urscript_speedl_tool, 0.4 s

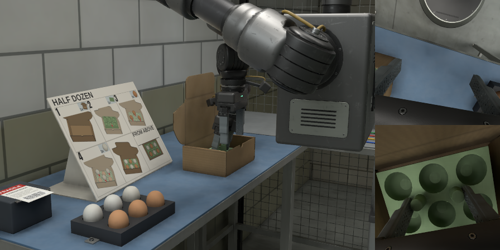R 107 403 1562, -22 97 13, 50 0 86, 78. L 121 295 1295, 0 100 0, -43 0 -90, 110. Base. Camera 1308, 0 20 98, 100 0 0

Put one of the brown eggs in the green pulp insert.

speedl(in_tool([-0.002, 0.001, 0.000, 0.00, 0.00, 0.00]), a=5) # right
rq_move(41) # right
speedl(in_tool([0.000, 0.000, 0.000, 0.00, 0.00, 0.00]), a=5) # left
rq_move(0) # left
set_base([0.000, 0.000, 0.000])
